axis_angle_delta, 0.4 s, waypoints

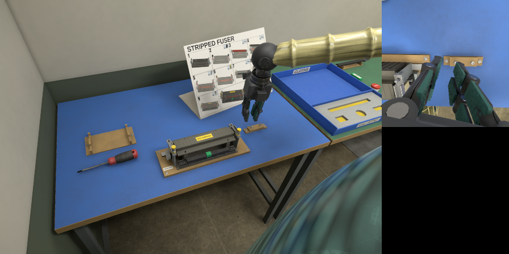R 552 -513 95, 0 1 -100, -55 -83 -1, 24. Base. Camera 174 101 671, 55 -47 -69, -63 -78 3

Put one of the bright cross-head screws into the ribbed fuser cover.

position: -2.8 -1.8 -3.9; rotation: -0.03 0.00 1.00 16.0
